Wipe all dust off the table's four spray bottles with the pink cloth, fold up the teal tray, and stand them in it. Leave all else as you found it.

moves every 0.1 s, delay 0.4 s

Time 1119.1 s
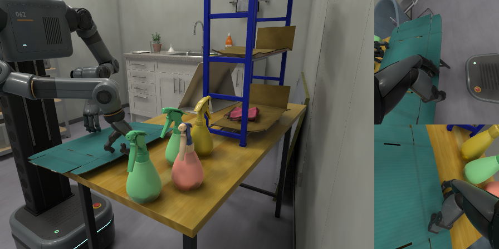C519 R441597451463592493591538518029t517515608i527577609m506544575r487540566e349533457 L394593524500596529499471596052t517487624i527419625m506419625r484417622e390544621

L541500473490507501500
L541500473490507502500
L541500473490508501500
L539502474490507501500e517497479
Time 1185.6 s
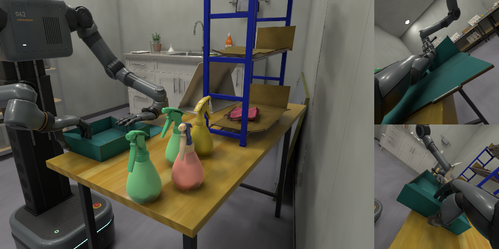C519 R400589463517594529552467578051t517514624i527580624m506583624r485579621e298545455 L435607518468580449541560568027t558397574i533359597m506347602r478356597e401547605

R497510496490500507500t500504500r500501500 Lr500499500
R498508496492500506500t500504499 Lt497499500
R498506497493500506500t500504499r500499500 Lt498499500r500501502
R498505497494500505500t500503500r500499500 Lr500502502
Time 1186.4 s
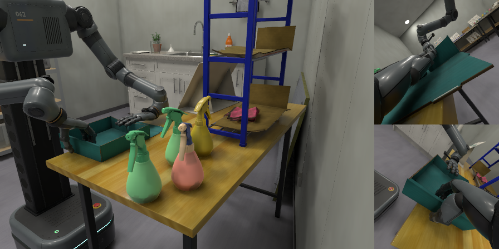C519 R400595463499600503555498584042t517524623i527581624m506582624r484580621e302544452 L435607518468580449542560568027t558397574i533359598m506347602r478355596e401547605

R499503496497500502500r500499500 Lt496499501r500501502
R498503496t500502500 L500505500i499503504
R498502496498500502500t500502500 Li499502503r500502502
Rt500502500 Lt497499500r500504504
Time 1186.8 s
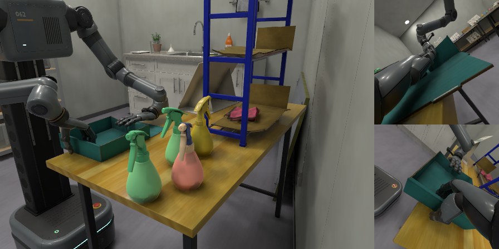C519 R400596462497600498554503584040t517526624i527582624m506582624r484581621e303544451 L435607518468580449542560568028t558397574i533358597m506347602r478356597e401547605

L500505499
R498503496498500502500t500501500 L500504499t498499499i499503504r500501501
Rt500501500 Li499505506
hold
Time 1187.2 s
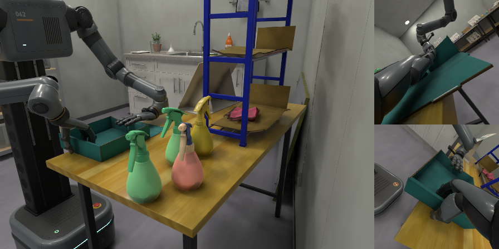C519 R399596462495600496554506584038t517528623i527582624m506583624r484581621e303543451 L435607518468580449542561568029t557397575i534356595m506347602r478356598e401547605

Rt499501500 Lt497499500r500500499
hold
Rt500501500 Li499505506
R498502497499501501500t501503499i500496500m500498500 Lr500499500
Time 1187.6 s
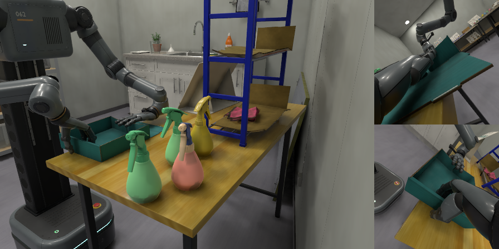C519 R399596462495600495554508584036t517530623i527582624m506583624r484581621e303543451 L435607518468580449542561568028t557396574i534356595m506347602r478357598e401547605

Rt502514495i499489499m500495499r500497499 Li499506506
Rt503524490i499483498m500491499r500495499 Li499506507r500499500
Rt503526488i498481497m500490498r500495499 L500500500
Rt503523489i498480496m500490498r500495500 L501491500r500500499
Rr500495500 L500480498503498499500t499500500r500501501
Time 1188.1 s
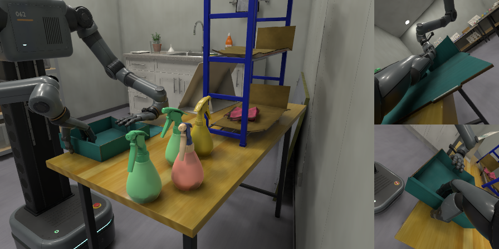C519 R399596462494600494555508583033t517532623i527581624m506582624r484581621e303543451 L435607518468580449541561568028t557396574i534356595m506347602r478356597e401547605

Rt503523489 L498469493505496498500t501500500i500501501
Rt504524488i499481496m500491498r500495499 L494466486510493497500t503501500i500497496
L491468477516489495500i500496495
L489470471519485493500
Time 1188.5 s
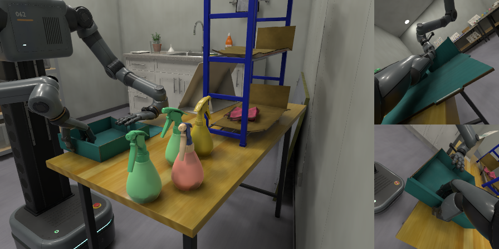C519 R399596461494600494555508583022t518540620i526577624m506578624r485578621e303543451 L435605518468580449542560569026t555396574i533360600m506347602r478355597e401547606

L488472469520484493500t501500500
L487472468520484493500
Rt504524489r500496500 L488473468520484492500
R501501500 L490475471518485493500
